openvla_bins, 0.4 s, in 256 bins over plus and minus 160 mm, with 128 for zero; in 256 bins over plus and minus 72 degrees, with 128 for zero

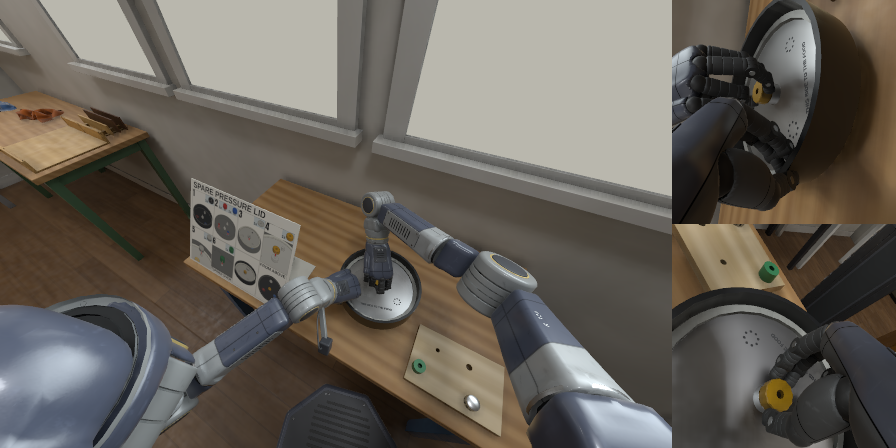R 130 170 667, 0 67 75, 4 75 -67, 26, tips 14 25 125, 24 65 126, 7 66 126, -10 40 66, -22 39 59. L 17 199 647, -12 31 94, -96 22 -20, 0, tips 14 -40 124, 23 -54 125, 7 -53 125, -10 -43 56, -22 -42 51. Base. Camera 1557, 0 -67 -74

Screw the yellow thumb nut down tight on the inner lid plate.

127 128 129 128 153 156 26 129 139 124 127 123 126 127 123 125 128 128 125 129 129 125 128 128 128 128 128 128 0 128 128 128 128 128 128 128 128 128 128 128 128 128 128 128 128 128 128
